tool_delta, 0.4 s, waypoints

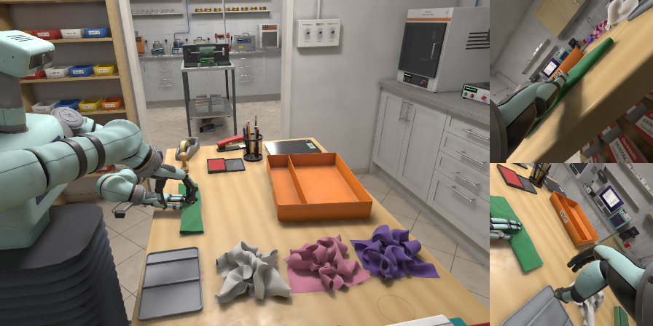R -176 397 659, 0 100 0, 89 0 46, 44, tips 13 11 104, 18 68 106, 3 68 105. L -240 564 842, 41 91 8, -89 42 -17, 23, tips 47 -87 62, 22 -120 81, 4 -127 87. Base. Camera 1448, -1 41 91, 100 3 0

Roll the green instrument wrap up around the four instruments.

R500500500499500500501t500500500i500500500m501501501 L501487506501500500499t500500500i500500500m499499499 B500500500
